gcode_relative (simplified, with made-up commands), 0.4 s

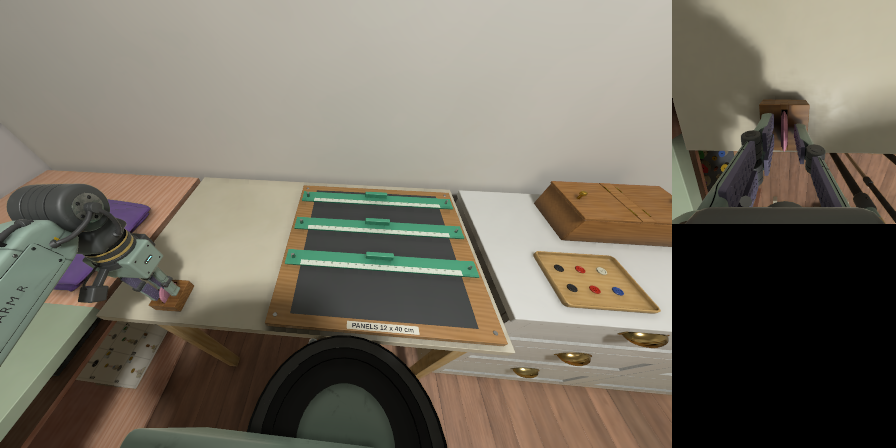R 427 406 49, 0 0 -100, 2 -100 0, 24. Base. Head 5 48. Camera 235 7 513, 67 6 -74, 9 -100 0

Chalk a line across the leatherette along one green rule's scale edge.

G91 G1 X0.0 Y0.1 Z-0.3 A0.0 B0.0 C0.0 S6.5
